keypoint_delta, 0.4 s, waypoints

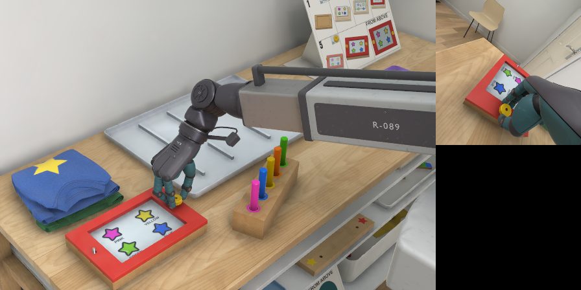R -68 787 947, 1 100 0, -76 1 -65, 20, tips 15 29 122, 24 63 123, 6 64 123, -8 29 64, -17 31 56. Base. Camera 842, 2 56 83, 100 -3 0

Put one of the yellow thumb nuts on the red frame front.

R498499500494500472505500530t503514495i499494499m500494498r500500499l500500501 B500500500
